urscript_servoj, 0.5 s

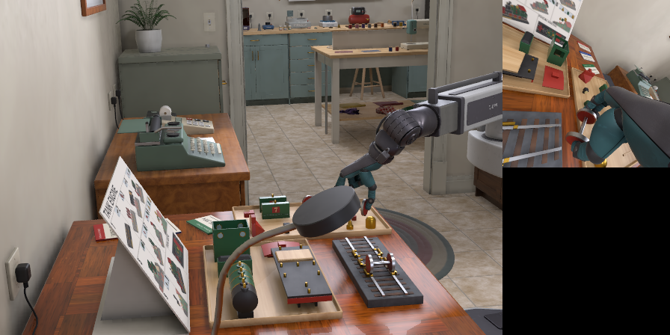R joints -29 88 63 -36 -78 76, 606 182 116, 0 -1 -100, 73 -68 0, 50, tips 14 13 122, 23 78 123, 6 79 123, -7 28 64, -17 31 56. Torso joints 586. Base. Camera 1209 1696 659, -21 -94 -26, -97 23 -3
servoj([-0.5057, 1.5326, 0.063, -0.6370, -1.3688, 1.3243])
rq_move(117)
set_thumb([0.014, 0.013, 0.122])
set_index([0.023, 0.078, 0.123])
set_middle([0.006, 0.079, 0.123])
set_ring([-0.007, 0.028, 0.064])
set_little([-0.017, 0.031, 0.056])
set_torso([0.586])
set_base([0.000, 0.000, 0.0000])

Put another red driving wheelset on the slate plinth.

servoj([-0.6045, 1.5446, 0.095, -0.5602, -1.2228, 1.0773])
rq_move(158)
set_thumb([0.016, 0.028, 0.120])
set_index([0.023, 0.071, 0.123])
set_middle([0.006, 0.070, 0.122])
set_ring([-0.008, 0.028, 0.063])
